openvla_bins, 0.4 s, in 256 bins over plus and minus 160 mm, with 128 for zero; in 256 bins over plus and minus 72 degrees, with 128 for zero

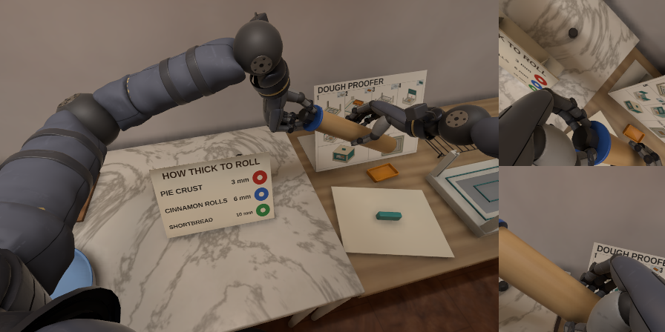R 264 -87 622, -51 42 75, -11 -90 43, 41, tips 15 18 124, 21 74 125, 4 74 125, -12 74 121, -27 72 109. L 123 -115 541, 85 16 50, 52 -39 -76, 26, tips 14 -27 124, 24 -67 125, 6 -68 125, -10 -43 56, -22 -41 51. Base. Camera 660, 0 -64 -77

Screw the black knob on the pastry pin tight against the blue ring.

128 128 128 128 128 128 71 128 128 128 128 128 128 128 128 128 128 128 128 128 128 128 128 128 127 186 139 161 71 128 136 130 128 125 129 127 123 129 128 128 128 128 128 128 128 128 128
